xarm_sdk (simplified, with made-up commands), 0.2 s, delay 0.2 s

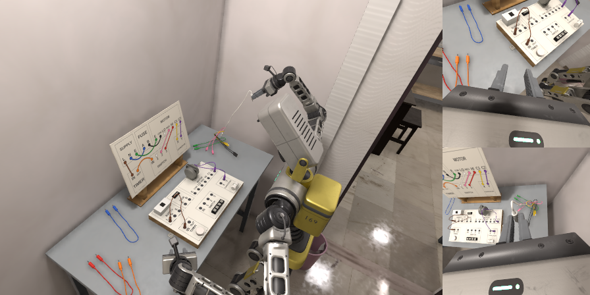R 411 -388 1291, 66 14 -74, 21 -98 0, 11. L 308 399 1019, 48 -57 -66, -77 -64 0, 36. Base. Camera 10 828 1960, 32 -71 -63, -86 -49 12
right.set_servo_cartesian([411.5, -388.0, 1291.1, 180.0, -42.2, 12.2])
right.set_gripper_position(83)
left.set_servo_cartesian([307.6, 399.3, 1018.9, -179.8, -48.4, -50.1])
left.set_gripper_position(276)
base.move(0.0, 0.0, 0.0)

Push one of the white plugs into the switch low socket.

right.set_servo_cartesian([411.6, -387.8, 1291.5, 180.0, -42.2, 12.2])
right.set_gripper_position(0)
left.set_servo_cartesian([307.6, 399.4, 1018.8, -179.8, -48.4, -50.0])
